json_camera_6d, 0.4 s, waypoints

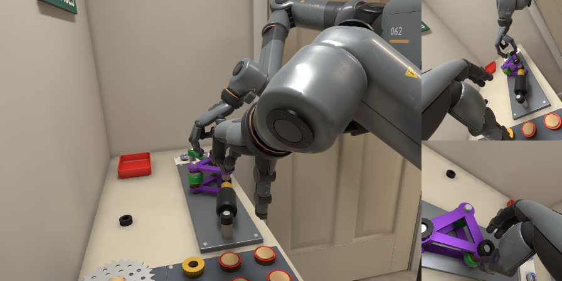R 2 26 853, 5 95 31, -100 4 4, 43, tips 17 17 123, 26 76 125, 6 76 125, -13 40 67. L 47 59 467, -8 80 59, 37 58 -73, 96, tips 17 13 122, 29 -106 123, 6 -107 125, -13 -40 67. Base. Camera 395, -5 -95 -31
{"right": {"position": [0.002, 0.026, 0.853], "rotation": [-0.030, 0.308, -0.951, -0.998, 0.040, 0.045], "gripper": 0.043, "thumb": [0.017, 0.017, 0.123], "index": [0.026, 0.076, 0.125], "middle": [0.006, 0.076, 0.125], "ring": [-0.013, 0.040, 0.067]}, "left": {"position": [0.047, 0.059, 0.467], "rotation": [0.927, -0.163, 0.338, 0.368, 0.576, -0.730], "gripper": 0.096, "thumb": [0.017, 0.013, 0.122], "index": [0.029, -0.106, 0.123], "middle": [0.006, -0.107, 0.125], "ring": [-0.013, -0.040, 0.067]}, "base": [0.000, 0.000, 0.000]}

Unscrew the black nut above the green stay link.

{"right": {"position": [-0.022, 0.021, 0.870], "rotation": [-0.147, 0.312, -0.939, -0.988, 0.002, 0.156], "gripper": 0.034, "thumb": [0.017, 0.019, 0.124], "index": [0.026, 0.077, 0.125], "middle": [0.006, 0.077, 0.125], "ring": [-0.013, 0.040, 0.067]}, "left": {"position": [0.047, 0.060, 0.467], "rotation": [0.927, -0.164, 0.338, 0.368, 0.576, -0.730], "gripper": 0.096, "thumb": [0.017, 0.013, 0.122], "index": [0.029, -0.106, 0.123], "middle": [0.006, -0.107, 0.125], "ring": [-0.013, -0.040, 0.067]}, "base": [0.000, 0.000, 0.000]}
